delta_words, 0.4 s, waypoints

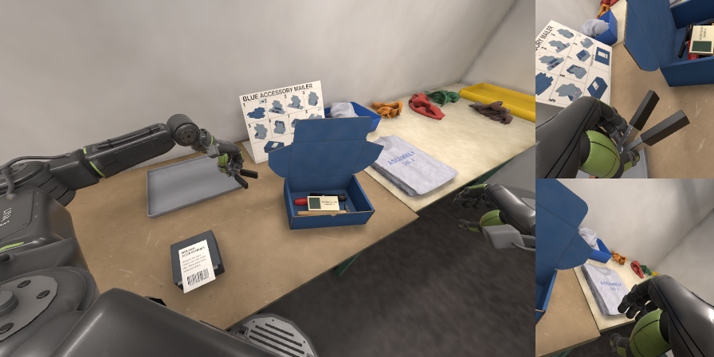R 418 335 220, 13 91 39, 28 -41 87, 29, tips 15 25 124, 21 69 125, 4 69 125, -12 69 121, -27 71 109. L -123 448 468, 3 100 -4, -73 0 -68, 17, tips 17 -31 124, 20 -67 125, 4 -59 125, -12 -58 121, -27 -59 109. Base. Head 18 46. Camera 584, 0 72 69, 100 0 0

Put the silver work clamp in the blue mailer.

R near 1 tipaway 0 open 1t500500500i500500500m500500500r500501500l500500500 L right 141 up 6 near 80 tipnear 2 ccw 22 tipright 3 close 15t499472488i501516495m501508496r500503499l500500500 B500500500
